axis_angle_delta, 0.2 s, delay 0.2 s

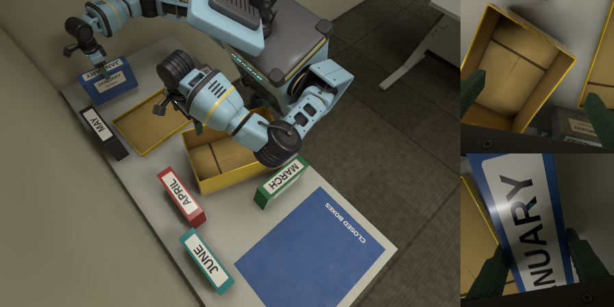R 552 -491 184, 0 0 -100, -4 -100 0, 59. L 463 60 357, 0 0 -100, 0 -100 0, 110. Base. Camera 663 498 1022, -30 -35 -89, -77 64 1

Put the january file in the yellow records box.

right position: -0.1 0.5 10.0; rotation: -0.03 -0.30 0.95 0.5; gripper: 4.6
left position: 6.1 9.0 -3.8; rotation: 0.01 -0.92 -0.39 0.2
base: 0.0 0.0 0.0
